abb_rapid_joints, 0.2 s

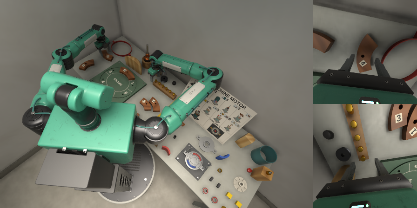R joints 96 44 -107 104 -89 76 9, 575 -218 83, 0 1 -100, -77 64 1, 61. L joints 85 13 -100 31 98 -80 68, 821 220 48, -1 -1 -100, 76 -65 0, 64. Torso joints 574. Base. Camera -146 -245 1015, 47 0 -88, 8 -100 4
T_ROB_R: MoveAbsJ [96.3,44.5,-107.3,104.3,-88.7,75.9,8.7], vmax, fine, tool0;
T_ROB_R: g_MoveTo 60.6;
T_ROB_L: MoveAbsJ [85.5,12.5,-100.3,30.7,98.2,-80.3,67.6], vmax, fine, tool0;
T_ROB_L: g_MoveTo 63.7;
Set_torso [573.5];
Set_base [0.0,0.0,0.0];

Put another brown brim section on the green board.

T_ROB_R: MoveAbsJ [96.5,45.3,-108.5,104.5,-89.0,75.0,8.1], vmax, fine, tool0;
T_ROB_L: MoveAbsJ [85.4,12.6,-100.4,30.9,97.9,-79.8,68.0], vmax, fine, tool0;
Set_torso [575.3];
Set_base [-0.1,0.0,0.0];
